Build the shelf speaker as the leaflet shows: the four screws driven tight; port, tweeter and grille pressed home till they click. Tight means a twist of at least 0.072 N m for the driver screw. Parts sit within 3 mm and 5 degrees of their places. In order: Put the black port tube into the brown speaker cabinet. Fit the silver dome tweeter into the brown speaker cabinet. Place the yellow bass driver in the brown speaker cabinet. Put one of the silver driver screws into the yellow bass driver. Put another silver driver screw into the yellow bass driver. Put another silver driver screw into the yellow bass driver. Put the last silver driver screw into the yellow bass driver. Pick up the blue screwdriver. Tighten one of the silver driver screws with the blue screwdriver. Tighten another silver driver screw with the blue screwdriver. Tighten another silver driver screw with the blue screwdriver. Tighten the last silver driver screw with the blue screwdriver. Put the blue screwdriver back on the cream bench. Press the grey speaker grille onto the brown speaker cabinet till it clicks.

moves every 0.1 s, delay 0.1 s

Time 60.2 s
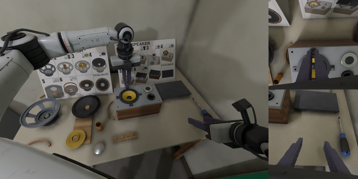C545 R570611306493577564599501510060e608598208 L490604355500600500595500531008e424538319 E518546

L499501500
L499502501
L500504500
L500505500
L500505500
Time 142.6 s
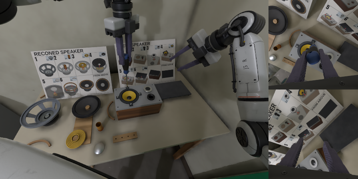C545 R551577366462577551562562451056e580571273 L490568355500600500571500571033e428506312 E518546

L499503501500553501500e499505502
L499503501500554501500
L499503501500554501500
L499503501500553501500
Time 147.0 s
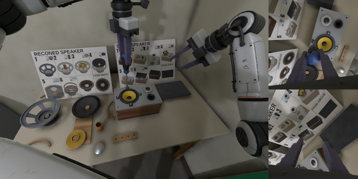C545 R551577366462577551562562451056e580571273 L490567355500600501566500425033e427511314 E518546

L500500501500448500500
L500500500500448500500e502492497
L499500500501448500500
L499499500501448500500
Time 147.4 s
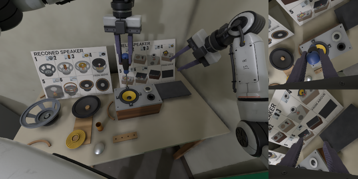C545 R551577366462578551562562451056e580571273 L490567355500600500600500495033e428509313 E518546

L500500500500447500500
L500500500500447501500
L500500500500452501500
L500502500500470500500
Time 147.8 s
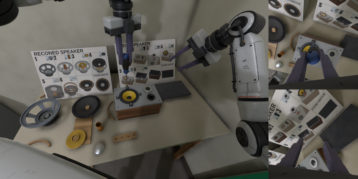C545 R551577366462578551562562451056e580571273 L489567355499600500573500568033e428506312 E518546

L500504500500493500500
L499504500500521501500e500501500
L499503500500543501500e499503501
L499503500500551501500
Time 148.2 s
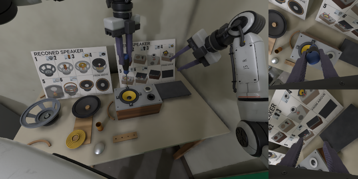C545 R551577366462577551562562451056e580571273 L490568355500600500577500564033e428506312 E518546

L499503501499553501500
L499503501499553501500
L499503500500553501500
L499503500500554500500
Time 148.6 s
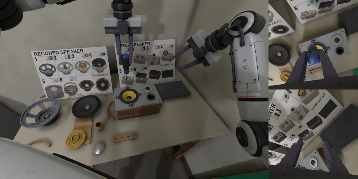C545 R551577366462577551562562451056e580571273 L490568355500600500600500490033e428509313 E518546

L499503501500554500500
L499503501500553501500e499504501
L499503501500553501500
L499503501500554501500
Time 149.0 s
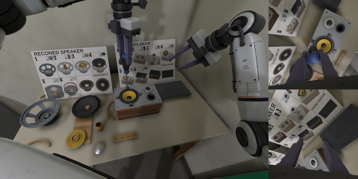C545 R551577366462577551562562451056e580571273 L490568355500600500562500421033e427511314 E518546

L499503501500554500500
L499503501500553500500
L500503501500553500500
L500503501500553500500e499504501
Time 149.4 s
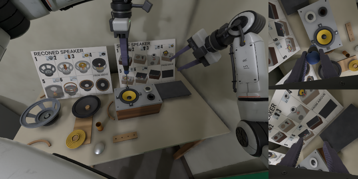C545 R551577366462577551562562451056e580571273 L490568355500600500486500401033e427514315 E518546

L500503501500553500500
L500503500500554500500
L500503501500554500500
L500503501500553500500
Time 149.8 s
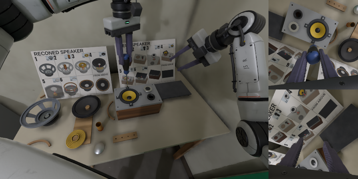C545 R551577366462577551562562451056e580571273 L490568355500600500419500441033e427516316 E518546

L500503500500553500500
L500503500500554500500e500503501
L500503500500554500500
L500503500500553500500
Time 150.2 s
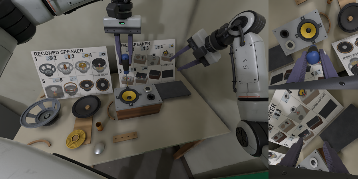C545 R551577366462577551562562451056e580571273 L490568355500600500401500517033e428518316 E518546

L500503500500550500500
L500503501500532500500
hold
hold
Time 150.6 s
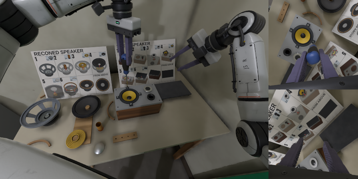C545 R551577366462577551562562451056e580571273 L490568355500600500426500567033e428519317 E518546

hold
L500500500
L500498500500497500500
L500498500500479500500
L500498500500458500500
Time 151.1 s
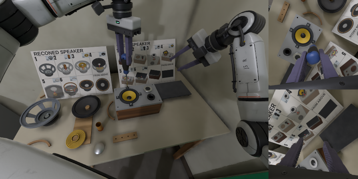C545 R551577366462578551562562451056e580571273 L490567355500600500422500563033e428519316 E518546

L500499500500449500500e499494498
L500500500500448500500
L500500500500448499500
L500500500500448499500
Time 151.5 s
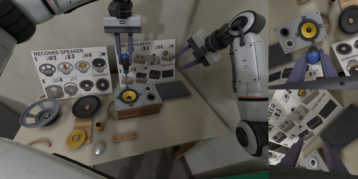C545 R551577366462577551562562451056e580571273 L490567355500600500400500491033e428517316 E518546

L500500500500448500500
L500500500500448500500e500493498
L500499500500448500500
L500499500500447500500
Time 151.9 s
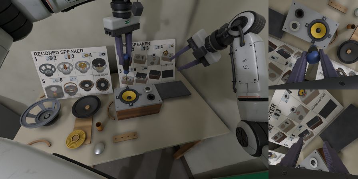C545 R551577366462578551562562451056e580571273 L490567355500600500437500423033e427516315 E518546

L500500500500447500500
L500500500500448500500
L500500500501448500500e499493497
L500500500501448500500
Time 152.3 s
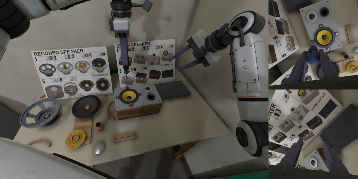C545 R551577366462578551562562451056e580571273 L489567355500600500512500401033e427514315 E518546

L500500501500448500500
L500500501500448500500
L500500500501447500500
L500499500501447500500e501491497
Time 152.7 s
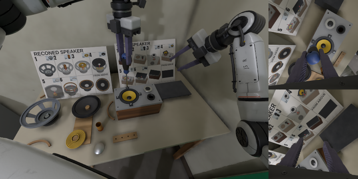C545 R551577366462578551562562451056e580571273 L490567355500600500579500439033e427511314 E518546

L499499500501448500500
L500500500500448500500
L500500500500448500500
L500500500500448500500
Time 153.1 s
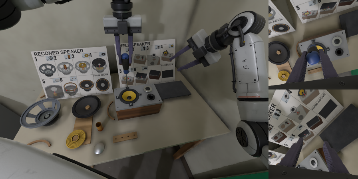C545 R551577366462577551562562451056e580571273 L490568355500600500599500515033e428508313 E518546

L500500500500447500500e503492496
L500500500500451500500
L500502500500470501500
L500504500500493501500
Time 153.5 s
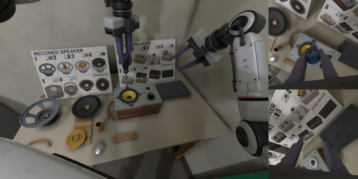C545 R552577366462578551562562451056e580570273 L489567355500600500563500577033e428505311 E518546

L499504500500521500500
L499503500500543500500
L499503500500551501500
L500503501500553501500
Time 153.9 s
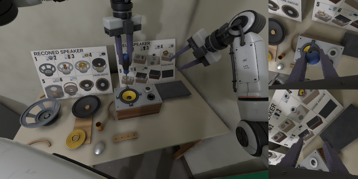C545 R551577366462577551562562451056e580570273 L490568355500600501588500548033e428507312 E518546

L499503501500554501500
L499503501500554500500e498505502
L499503501500553500500
L499503501500553501500
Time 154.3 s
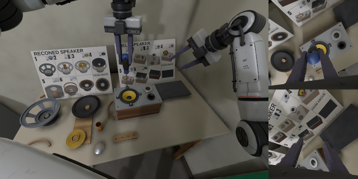C545 R551577366462577551562562451056e580571273 L490568355500600501595500470033e428509313 E518546

L499503501500553501500
L499503501500553500500
L499503501500554500500
L499503501500554500500e499504502
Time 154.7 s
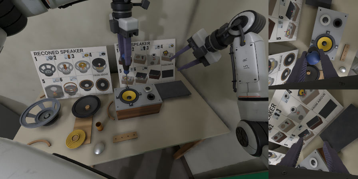C545 R551577366462577551562562451056e580570273 L490568355500600500545500411033e427512314 E518546

L499503501500553500500
L500503501500553500500
L500503501500554500500
L500503501500550500500
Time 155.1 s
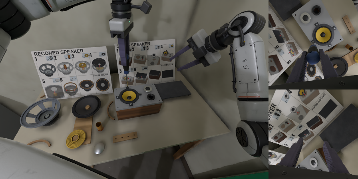C545 R551577366462577551562562451056e580571273 L490568355500600500467500406033e427514315 E518546

L500503500501532500500
hold
hold
hold
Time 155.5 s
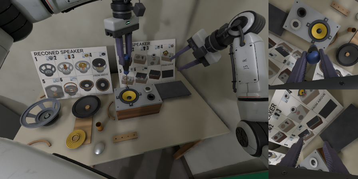C545 R551577366462577551562562451056e580571273 L490568355500600500435500424033e427516316 E518546

L499497500500499500500
L497491497500497500500
L492489489500492500500
L488492482500487500500
L487497480500484500500e480495493
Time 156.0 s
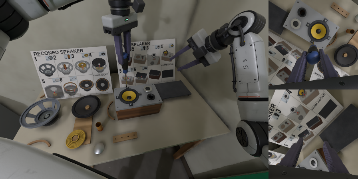C545 R551577366462578551562562451056e580571273 L488565353500600500440500420033e425515314 E518546

L487499481499484500500e480495492
L487499481499485500500
L487499480499485500500
L487499481500485500500
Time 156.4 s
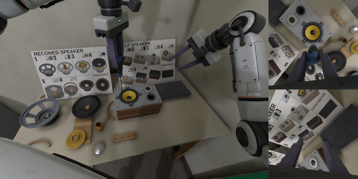C545 R551577366462577551562562451056e580571273 L482564344501600501461501408033e416513311 E518546

L489499484500484500500
L494500490499472500500
L498500497499459501500
L500500500499453501500e501492497
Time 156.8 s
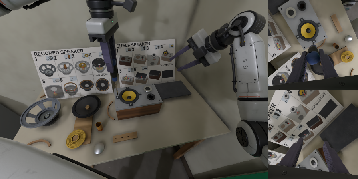C545 R551577366462577551562562451056e580571273 L478564337501600501492501400033e410513309 E518546

L501500500500451500500
L500499500501451499500
L500499500501452500500
L500500500500452500500e500492496
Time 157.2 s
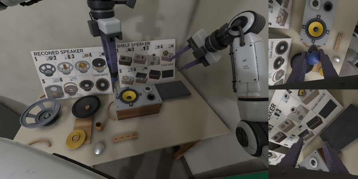C545 R551577366462578551562562451056e580571273 L478564337500600501561500420033e410510307 E518546

L500500500500452500500
L500499500500451500500
L500500500500451500500
L500500500500452500500e501491496
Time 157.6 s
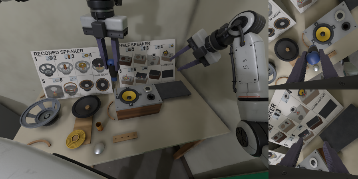C545 R551577366462578551562562451056e580571273 L478564337500600500598500482033e410507306 E518546

L500500500500452500500
L500499500500451500500
L500500500500451500500
L500500500500452500500e503490495
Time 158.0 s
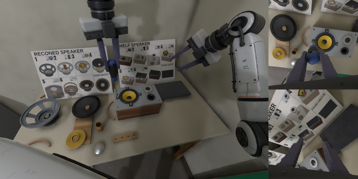C545 R551577366462577551562562451056e580571273 L478564337500600500584500554033e410504305 E518546

L500500500500452500500
L500499500500451500500
L500499500500455500500
L500500500500472500500
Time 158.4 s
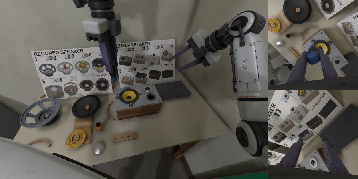C545 R551577366462577551562562451056e580571273 L478564337500600500526500597033e411500302 E518546

hold
hold
hold
L500502500
